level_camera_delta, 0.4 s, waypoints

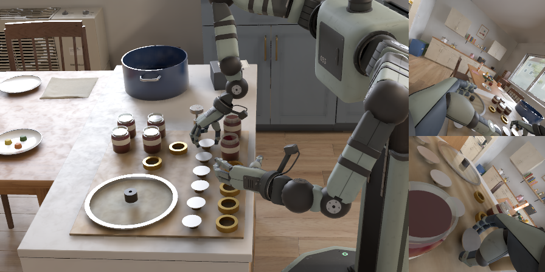R -38 964 1660, -6 100 -1, -97 -6 -23, 47, tips 13 8 105, 20 68 105, 5 69 105, -8 34 54. L 45 740 1184, -11 14 98, 99 1 11, 81, tips 13 10 103, 18 -89 104, 3 -89 105, -11 -90 102. Base. Camera 1792, -2 49 87, 100 5 0

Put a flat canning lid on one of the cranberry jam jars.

R511455509500485500496t500502500i500498500m500499500r500500500 L500500500 B500500500
